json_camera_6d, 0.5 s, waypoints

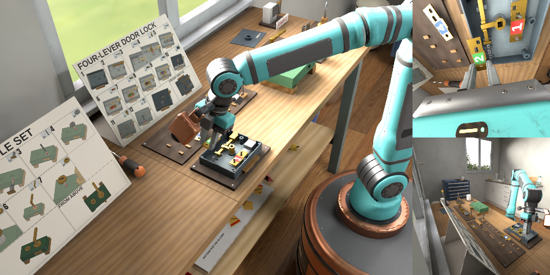R 3 16 1208, -19 77 61, 80 49 -36, 24. Camera 1737, -5 -75 -65
{"arm": {"position": [0.003, 0.016, 1.208], "rotation": [0.573, -0.416, 0.706, 0.796, 0.486, -0.361], "gripper": 0.024}}

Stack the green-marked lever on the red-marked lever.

{"arm": {"position": [0.082, 0.047, 1.204], "rotation": [0.585, -0.553, 0.593, 0.809, 0.350, -0.472], "gripper": 0.000}}
